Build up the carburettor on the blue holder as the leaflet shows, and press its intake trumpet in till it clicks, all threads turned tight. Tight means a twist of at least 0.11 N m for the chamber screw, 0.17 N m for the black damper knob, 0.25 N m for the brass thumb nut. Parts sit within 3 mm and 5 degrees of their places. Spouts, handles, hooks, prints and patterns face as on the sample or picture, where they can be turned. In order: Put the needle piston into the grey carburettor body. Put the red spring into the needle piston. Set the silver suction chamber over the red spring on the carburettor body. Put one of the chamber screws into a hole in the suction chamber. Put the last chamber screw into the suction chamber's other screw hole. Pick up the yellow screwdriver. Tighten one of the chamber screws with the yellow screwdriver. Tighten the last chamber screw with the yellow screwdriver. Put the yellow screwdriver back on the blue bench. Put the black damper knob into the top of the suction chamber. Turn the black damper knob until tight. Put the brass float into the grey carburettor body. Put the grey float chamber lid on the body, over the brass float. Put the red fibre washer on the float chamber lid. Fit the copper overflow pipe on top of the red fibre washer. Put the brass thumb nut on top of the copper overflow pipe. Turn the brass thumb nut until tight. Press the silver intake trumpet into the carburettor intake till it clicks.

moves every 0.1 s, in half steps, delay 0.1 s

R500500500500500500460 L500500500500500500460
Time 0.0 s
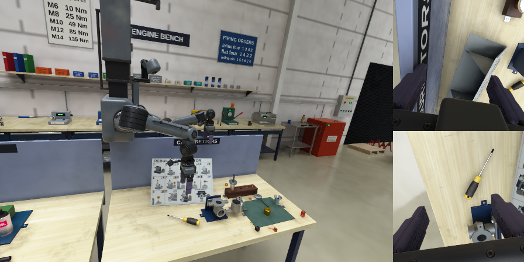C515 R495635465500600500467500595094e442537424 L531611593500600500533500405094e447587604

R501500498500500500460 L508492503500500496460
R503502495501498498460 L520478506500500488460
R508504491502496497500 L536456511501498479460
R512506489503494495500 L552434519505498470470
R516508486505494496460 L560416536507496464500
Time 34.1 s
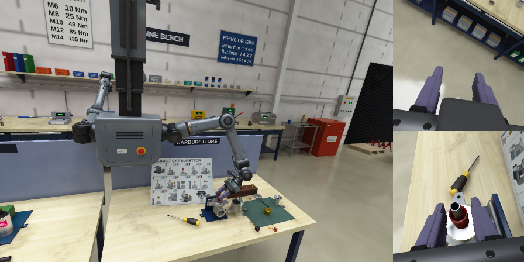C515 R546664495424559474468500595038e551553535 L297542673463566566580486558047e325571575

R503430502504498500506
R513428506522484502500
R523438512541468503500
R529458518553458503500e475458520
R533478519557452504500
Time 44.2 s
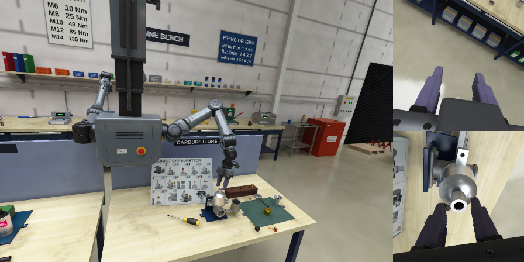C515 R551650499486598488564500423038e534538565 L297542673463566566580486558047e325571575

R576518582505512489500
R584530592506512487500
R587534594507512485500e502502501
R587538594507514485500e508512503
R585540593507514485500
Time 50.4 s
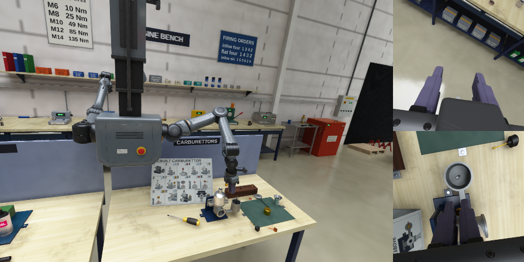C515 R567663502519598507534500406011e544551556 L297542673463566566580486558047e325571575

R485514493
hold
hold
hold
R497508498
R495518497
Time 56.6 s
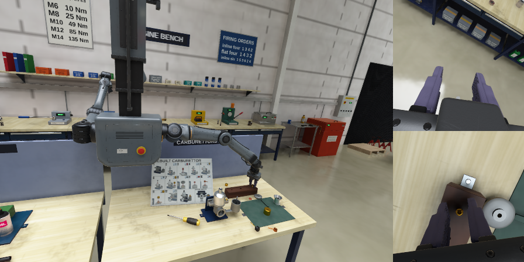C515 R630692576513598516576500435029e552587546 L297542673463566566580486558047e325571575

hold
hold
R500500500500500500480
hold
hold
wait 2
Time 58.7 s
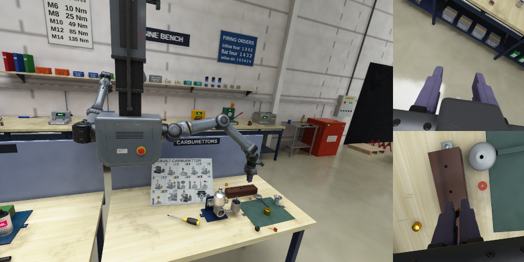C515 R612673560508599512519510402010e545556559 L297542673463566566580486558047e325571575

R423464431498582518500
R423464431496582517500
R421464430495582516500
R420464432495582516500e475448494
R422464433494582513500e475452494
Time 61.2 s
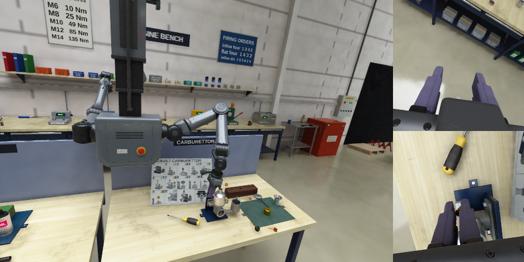C515 R532664490480598494468500595010e544544549 L297542673463566566580486558047e325571575

hold
hold
hold
R503508502
R508516503
R509522504
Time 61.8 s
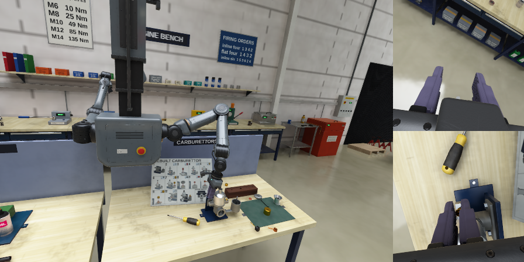C515 R533666490481598493468500595010e545545549 L297542673463566566580486558047e325571575

R508522505
R505518503
R503512499
R500512500
R500514500
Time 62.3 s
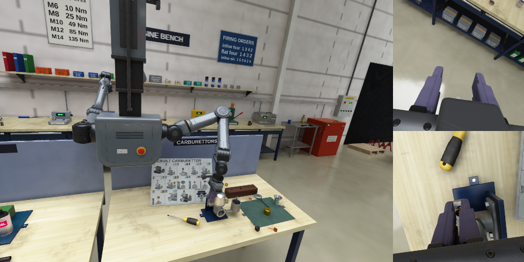C515 R535671491481598493468500595010e546549548 L297542673463566566580486558047e325571575

R500516500
R500514500
R498512499500500500500
R497510501
hold
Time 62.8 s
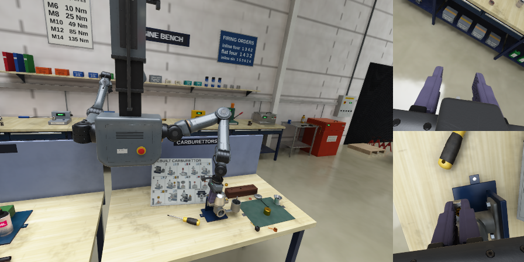C515 R535673491483598494468500595011e547550547 L297542673463566566580486558047e325571575

hold
R496506500
R496502500500500504512
hold
hold
hold
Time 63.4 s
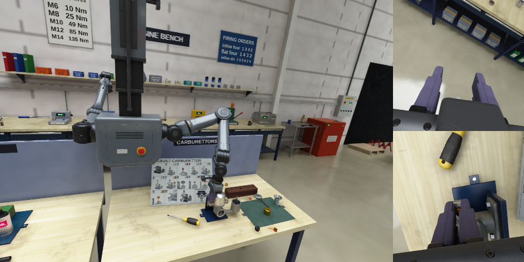C515 R535673491482598494468500595017e547550547 L297542673463566566580486558047e325571575

hold
hold
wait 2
R494484498
R491464496
R492454497500500500500
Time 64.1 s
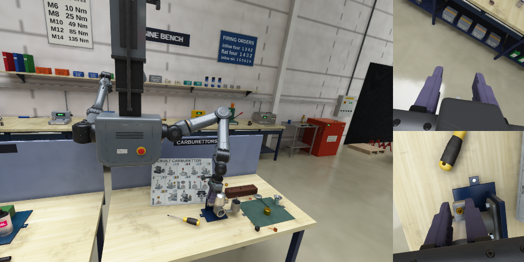C515 R533668491481598494468500595022e546547548 L297542673463566566580486558047e325571575

R495456497
R497472498
hold
R498500499500500500500
hold
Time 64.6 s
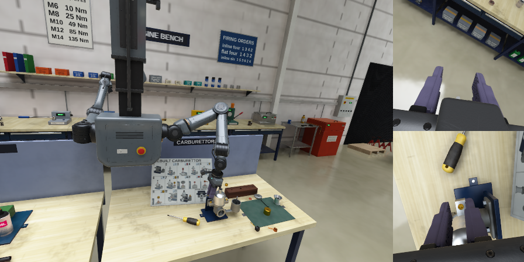C515 R533663490482598494467500595022e543543549 L297542673463566566580486558047e325571575

R500500500 B499500500
B494498500
B485496500
B473493500
B463491500
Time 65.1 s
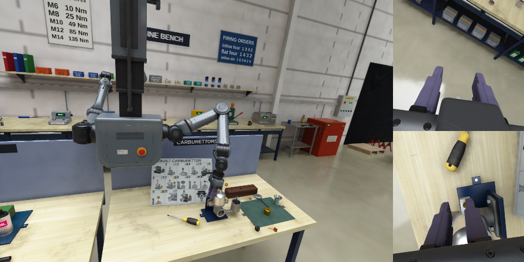C515 R536663485482598494467500595022e546543544 L300541667463566566580486558047e329571569

B454488500
B447486500
B442485501
B439484501
B437484500
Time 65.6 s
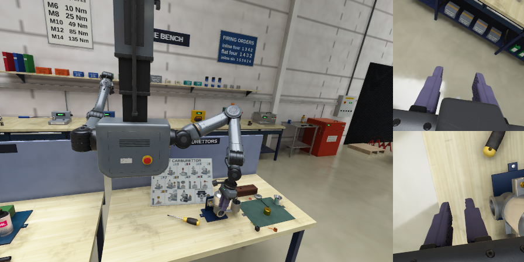C515 R553663455482598494467500595022e561543517 L317542637463566566580486559047e343571542

B438484500
B441485500
B446486500
B452488500
B460490500
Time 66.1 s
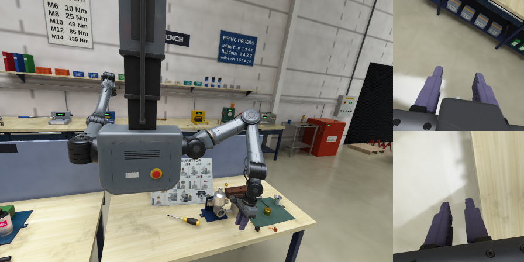C515 R567663429482598494467500595022e577543489 L331542611463566566580486559047e359571514

B469492500
B479494500
B490497500
B498500496
B501501486
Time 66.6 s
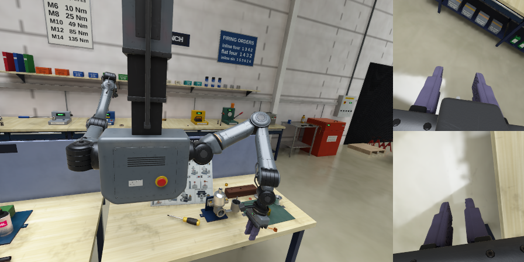C515 R572663420482598494468500595022e583543479 L337542603464566566580486558047e365571505

B501500473
B500499460
B500500450
B500500441
B500500433
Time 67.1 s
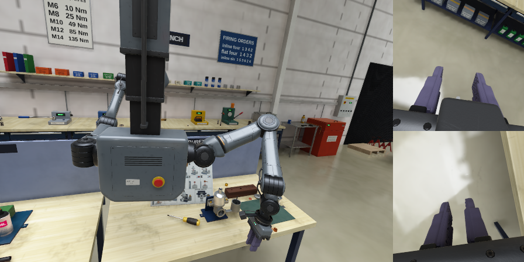C515 R569663401481598497483500599022e589543458 L366542620475566571588486545047e378571518

B499500428
B499500426
L498500499 B500500426
B500500428
B500500432
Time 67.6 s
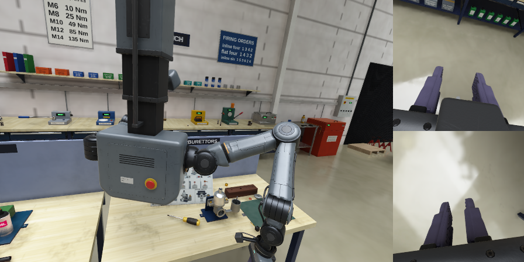C515 R556663370481598502512500599022e591543418 L423542636495566575597486518047e405571535

B500500439
B500500448
B500500458
B500500469
B500500482
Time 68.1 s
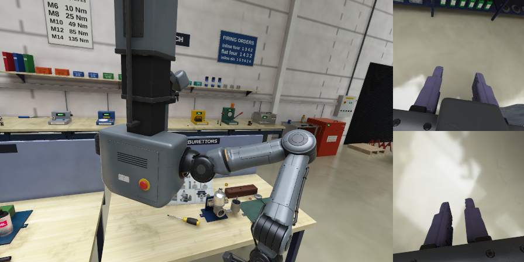C515 R542663350482598506531500595022e586543393 L463542638510566575599486499047e426571542

hold
hold
hold
hold
hold
hold
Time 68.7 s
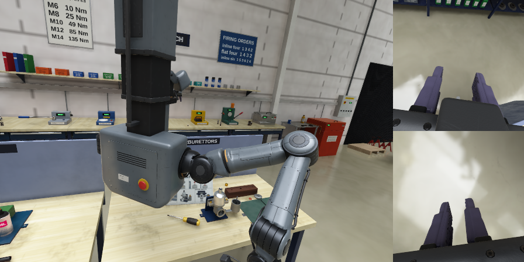C515 R542663350482598506531500595022e586543391 L464542638510566575599486499047e427571542

R500498500
R500494500e500494500 Le499502502
R500490500e500490500 L500502500
R500486500e501486498 Le499502502
R500484500e500484500
R500480500e500480500 Le496500502
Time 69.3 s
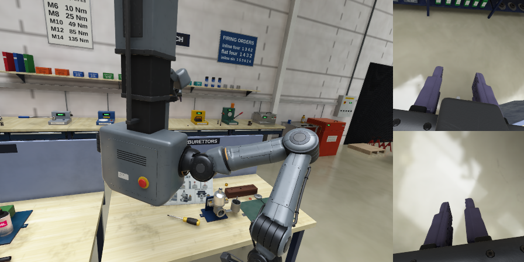C515 R542660350482598506531500595022e586539391 L464542638510566575599486498047e427572543

R500476500e500476500 Le496500502
R500474500e501472498 Le496500502
R500472500e501472498 Le496500502
R500468500e500468500 Le496500500
R500466500e500466500 Le496498500
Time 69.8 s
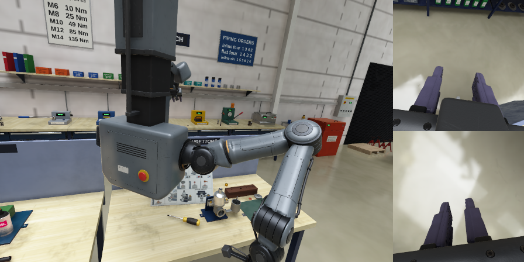C515 R542652350482598506531500595022e586532391 L464542638510566575599486498047e426571543

R500464500e500464500 Le496498500
R500462500e500462500 Le494496498
R500460500e500460500 Le495496497
R500458500e500458500 Le495494497
R500456500e500458500 Le493494496
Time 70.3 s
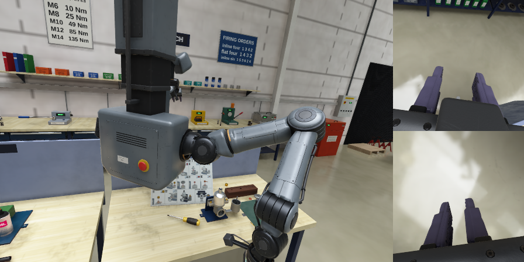C515 R542641350482598506531500595022e586521392 L464542638510566575599486498047e424570543

R500456500e500456500 Le493492496
R500456500e500456500 Le494492494
R500456500e499456502 Le494492494
R500456500e499456502 Le493492493
R500456500e499456502 Le493490493
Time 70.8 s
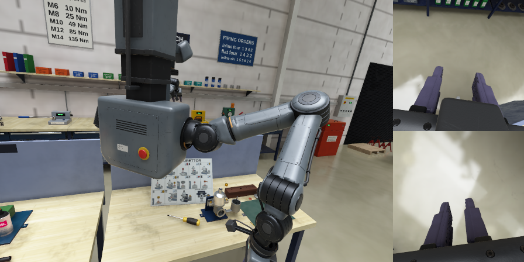C515 R542627350482598506531500595022e586508392 L464542638510566575599486499047e422568541

R500456500e499458502 Le493488493
R500458500e499460502 Le494490491
R500460500e499460502 Le494488491
R500460500e500462500 Le494488491
R500462500e501462498 Le494486491
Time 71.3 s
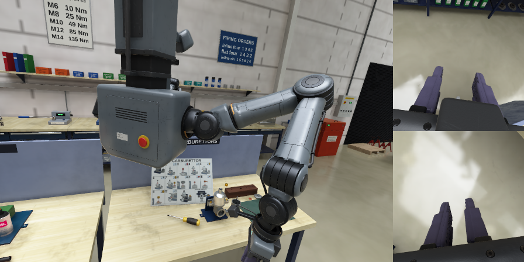C515 R542616350482598506531500595022e586497392 L464542638510566575599486499047e420565539

R500466500e502464497 Le494486491
R500468500e500466496 Le494486491
R500470500e500468496 Le494486491
R500472500e502472497 Le495486492
R500476500e501476498 L500500500e497488493
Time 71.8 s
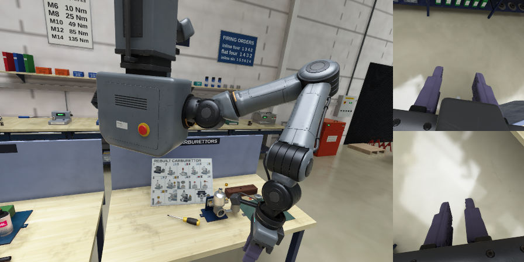C515 R542608350482598506531500595022e586488391 L464542638510566575599486499047e419561536

R500480500e500480500 L500498500e498490496
R500484500e500482500 Le498492496
R500486500e500486500
R500488500e501490503
Re499494502 L500498500
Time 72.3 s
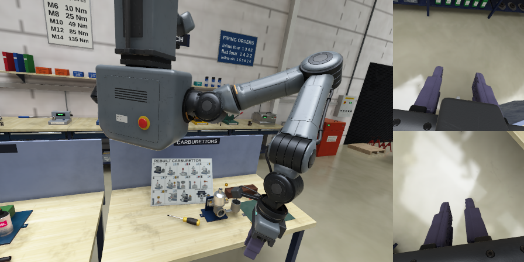C515 R542603350482598506531500595022e586483391 L464542638510566575599486499047e418559535

R500496500
hold
hold
hold
L503512485498504503500
R500500500 L509528468496508509500
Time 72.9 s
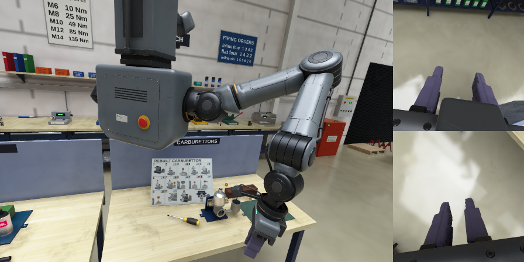C515 R542603350482598506531500595022e586483391 L464542637510566574599486498047e418560535

L514548449493512515500
L516558434491516518500
L518570421490520522500
L521578411488524526500
L524582408487526525500
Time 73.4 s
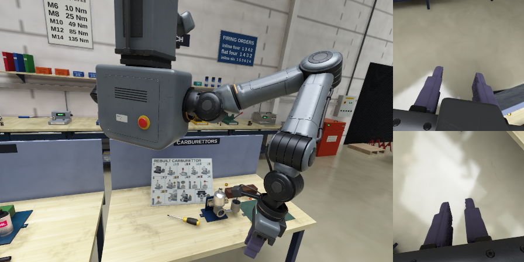C515 R542603350482598506531500595022e586483391 L468560617509574567598505481047e414573527

L525582406487526525500
L524582404488526523500
L523582405486528522500
L525582406486528522500
L525582406487528520500
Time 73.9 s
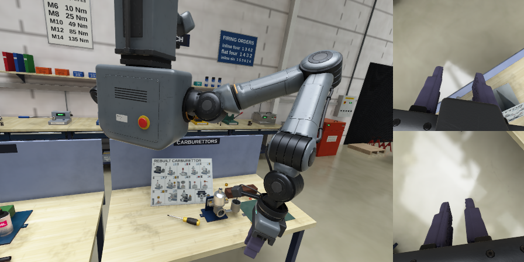C515 R542603350482598506531500595022e586483391 L474580593508582557588521458047e410586514

L523582405485530519500
L523582405485530519500
L525580406486530517500e500532441
L523582405486530517500e507532433
L524582404485532516500e510528433
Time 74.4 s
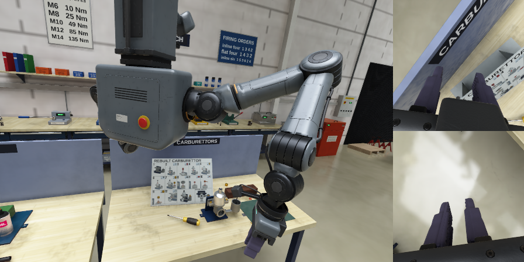C515 R542603350482598506531500595022e586483391 L480603567506590544567529432047e409596498

L522580407486532515500e504524438
L522580407486532515500
L523582405486532515500
L526580405485532512500
L523580405486532510500
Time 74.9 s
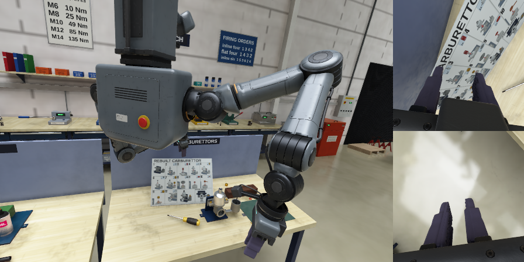C515 R542603350482598506531500595022e586483391 L487628538504596529536526410047e408601483

L523580405486532510500
L523580405485534509500
L523580405483534508500
L523580405484534506500
L523578405487534506500
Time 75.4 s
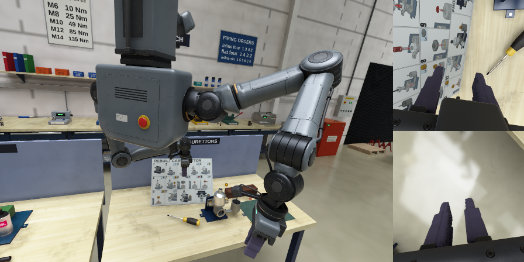C515 R542603350482598506531500595022e586483391 L492648514502599516506515401047e408603474

L523580405487534506500
L521582411485532505500
L520584420486528503500
L516590439490522501500
L510594459493516500500
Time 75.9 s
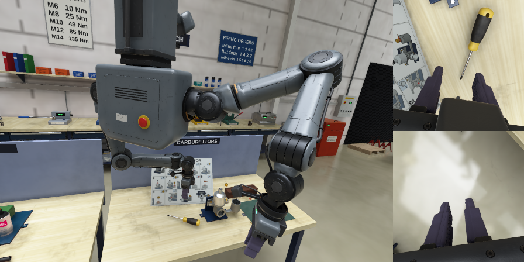C515 R542603350482598506531500595022e586483391 L498672490500600503476503403047e412602473

L505592477496508500500
L504586491
L500568500498500499500
L499544502
L500520500500500500500
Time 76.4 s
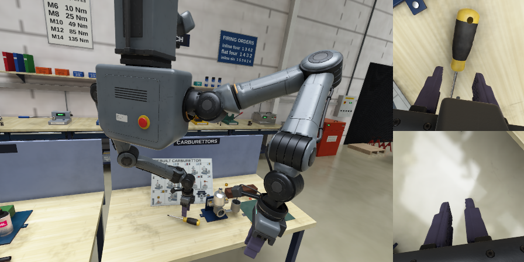C515 R542603350482598506531500595022e586483391 L499694485500600500471500404047e419600477

hold
hold
hold
L500518500
L500536500
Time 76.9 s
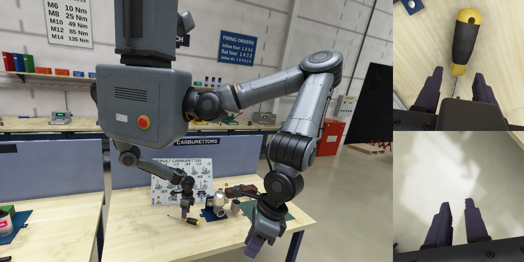C515 R542603350482598506531500595022e586483391 L499697485500600500471500404047e420600477

L502542501
L502540501499500497500e528490511
L500526500e522488521
Le516488527
Le515488529
